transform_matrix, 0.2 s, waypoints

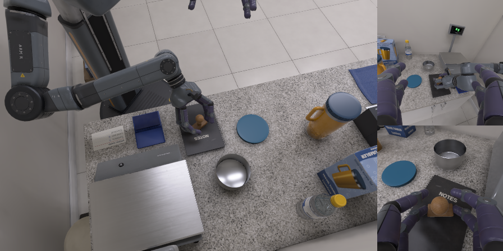R 632 -218 51, 66 -22 -72, -31 -95 0, 48, tips 22 -34 176, 22 33 176, -22 37 176, -22 -38 176. L 562 11 379, 39 -84 -38, -87 -47 16, 151, tips 22 88 176, 22 -88 176, -22 -88 176, -22 88 176. Camera 806 -576 843, -24 37 -90, 86 51 -2
right matrix: 0.683 -0.309 0.662 0.632 -0.219 -0.951 -0.218 -0.218 0.697 0.004 -0.717 0.051; gripper: 0.048; thumb: 0.022 -0.034 0.176; index: 0.022 0.033 0.176; middle: -0.022 0.037 0.176; ring: -0.022 -0.038 0.176
left matrix: 0.315 -0.867 0.387 0.562 -0.262 -0.471 -0.842 0.011 0.912 0.164 -0.376 0.379; gripper: 0.151; thumb: 0.022 0.088 0.176; index: 0.022 -0.088 0.176; middle: -0.022 -0.088 0.176; ring: -0.022 0.088 0.176

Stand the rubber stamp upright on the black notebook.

right matrix: 0.685 -0.306 0.661 0.632 -0.220 -0.952 -0.213 -0.218 0.695 0.001 -0.719 0.042; index: 0.022 0.034 0.176; middle: -0.022 0.005 0.167; ring: -0.022 -0.005 0.166
left matrix: 0.315 -0.867 0.387 0.562 -0.262 -0.471 -0.843 0.011 0.912 0.164 -0.375 0.380
